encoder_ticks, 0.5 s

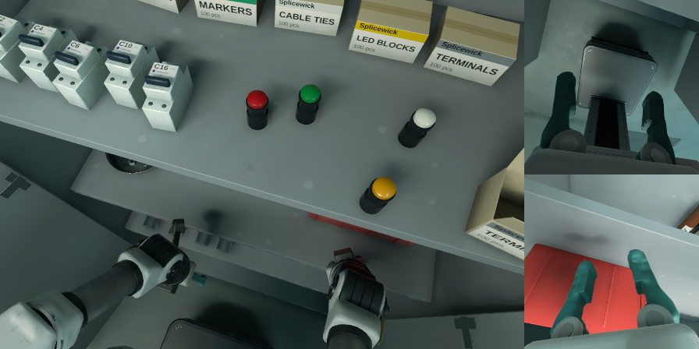R joints 1 -4 -7 128 -1 32 -38, 433 -230 828, 41 -5 -91, -46 85 -26, 35. L joints -23 3 -6 136 1 40 17, 327 94 735, 0 0 -100, 0 -100 0, 72. Torso joints 427. Camera 279 -105 1504, 39 12 -91, 30 -95 0
2060,2003,1973,3499,2040,2413,1613,35,1785,2087,1984,3598,2054,2508,2242,72,427

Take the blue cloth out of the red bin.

2049,2003,1956,3457,2024,2322,1395,35,1785,2087,1984,3598,2054,2508,2242,72,427
